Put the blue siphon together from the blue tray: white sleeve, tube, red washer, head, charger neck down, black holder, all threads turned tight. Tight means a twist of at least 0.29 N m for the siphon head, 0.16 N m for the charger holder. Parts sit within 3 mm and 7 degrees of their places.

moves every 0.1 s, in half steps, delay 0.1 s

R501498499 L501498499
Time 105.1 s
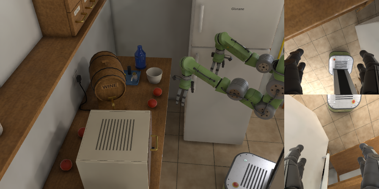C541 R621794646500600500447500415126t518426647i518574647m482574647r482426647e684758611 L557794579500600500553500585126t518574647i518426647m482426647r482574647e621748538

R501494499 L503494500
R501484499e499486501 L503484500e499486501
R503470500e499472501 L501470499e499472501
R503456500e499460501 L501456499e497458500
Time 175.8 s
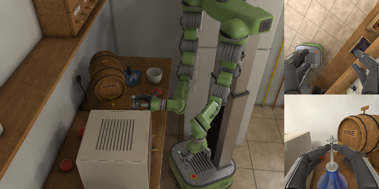C541 R480769543402500518518499598003t519492646i518510646m482537646r482466647e561765606 L556793460500600500410500457106t518561647i518439647m482439647r482560646e593746526

R502538501
R501546503
R501542503
R501526503
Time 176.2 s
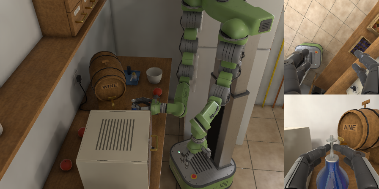C541 R480777543402500519519499598002t519492646i518510646m482537646r482465647e561765606 L556793460500600500410500457106t518561647i518439647m482439647r482560646e593746526

R502510504
hold
hold
Rt500510496i500485494r500498500
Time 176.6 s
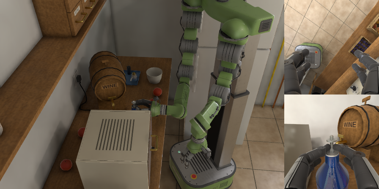C541 R480779543402500518518499598002t519492646i518510646m482537646r482465647e561765605 L556793460500600500410500457106t518561647i518439647m482439647r482560646e593746526

Rt500503499i500495498r500499500
Rt500499500i500501500
Rt500499500m500502500r500499500
Rt500498500i500501500m500503500r500498500
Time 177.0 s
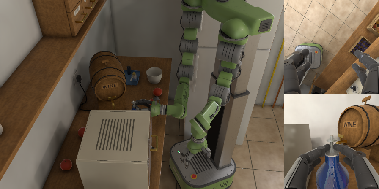C541 R480779543402500518518499598006t519490647i518512647m482537646r482465647e561765605 L556793460500600500410500457106t518561647i518439647m482439647r482560646e593746526

Rt500498500i500502500m500504500r500497500
Rt500493499i500507499m500506500r500494500
Rt500484500i500516500m500508500r500492500
Rt500484500i500515500m500505500r500495500
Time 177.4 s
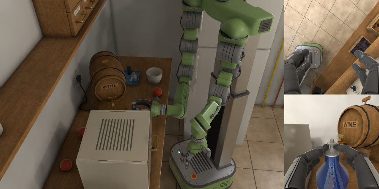C541 R480779543402500518518499598015t519485646i518516646m482543646r482460647e561765605 L556793460500600500410500457106t518561647i518439647m482439647r482560646e593746526

Rm500501500r500499500
Rm500498500r500503500
Rm500496500r500504500
Rm500495500r500505500
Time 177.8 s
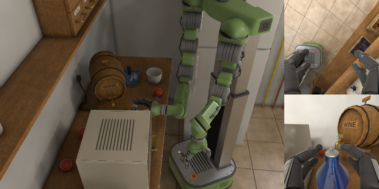C541 R480779543402500518518499598042t519471647i518529647m482545646r482458647e561765605 L556793460500600500410500457106t518561647i518439647m482439647r482560646e593746526

Rm500495500r500505500
Rm500495500r500505500
Rm500495500r500505500
Rm500495500r500505500
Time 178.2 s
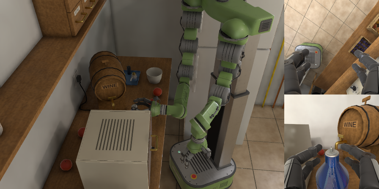C541 R480779543402500518518499598042t519471647i518529647m482539646r482464647e561765605 L556793460500600500410500457106t518561647i518439647m482439647r482560646e593746526

Rm500495500r500505500
Rm500495500r500505500
Rm500495500
Rm500495500
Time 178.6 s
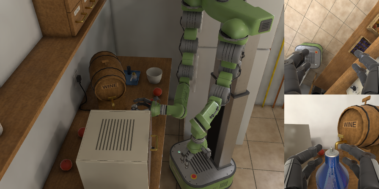C541 R480779543402500518518499598042t519471647i518529647m482533646r482470647e561765605 L556793460500600500410500457106t518561647i518439647m482439647r482560646e593746526

hold
hold
hold
hold
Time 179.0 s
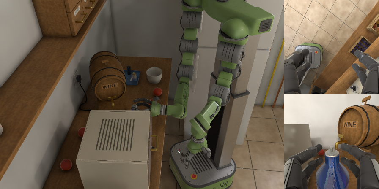C541 R480779543402500518518499598042t519471647i518529647m482530647r482471647e561765605 L556793460500600500410500457106t518561647i518439647m482439647r482560646e593746526

hold
R508498503
R541496495
R572488491497502498500
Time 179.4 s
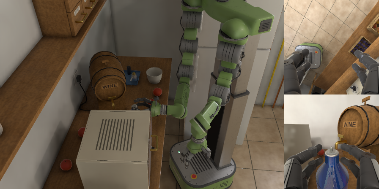C541 R481779543402500518518499598042t519471647i518529647m482530647r482471647e561765605 L556793460500600500410500457106t518561647i518439647m482439647r482560646e593746526

R559452500487508494500
R523414512475514491500
R491390522470516488500
R476388527468518487500
